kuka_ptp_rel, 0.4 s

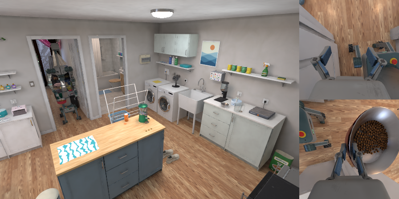R joints -16 7 -7 96 -151 57 89, 334 -148 733, 35 39 -85, 94 -8 34, 16. L joints -25 6 -8 65 -9 -4 12, 207 224 580, 58 -7 -81, -13 -99 -1, 96. Torso joints 516. Base. Camera 4290 -463 2173, -74 54 -39, 59 81 0

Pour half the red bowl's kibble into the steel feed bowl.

R: PTP_REL {A1 -0.10, A2 0.02, A3 0.01, A4 0.11, A5 0.01, A6 -0.03, A7 -0.01}
R: GRIP(0.0)
L: PTP_REL {A1 -0.07, A2 -0.03, A3 0.05, A4 0.05, A5 -0.04, A6 0.06, A7 -0.03}
SET_base({forward 70.1, left 1.7, turn_left -0.41})
